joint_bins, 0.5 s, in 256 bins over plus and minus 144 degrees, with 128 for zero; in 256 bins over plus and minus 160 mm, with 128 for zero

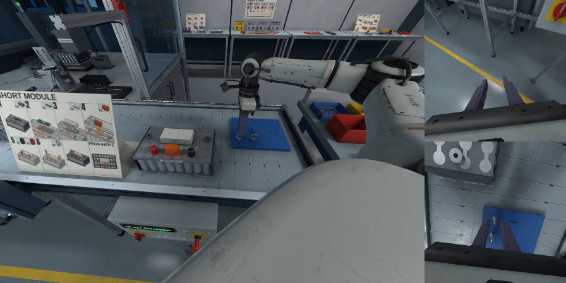R joints 100 72 -102 96 -87 87 -27, 447 -429 927, 0 0 -100, 77 -64 0, 31. L joints -38 55 -35 101 125 31 -70, 234 359 585, 64 0 -77, 0 -100 0, 44. Torso joints 359. Base. Head -36 45. Camera 136 -48 1330, 57 -42 -71, -59 -81 0

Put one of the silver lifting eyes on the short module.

124 128 127 128 127 124 128 61 128 128 128 128 128 128 128 87 128 128 128 128 128 128
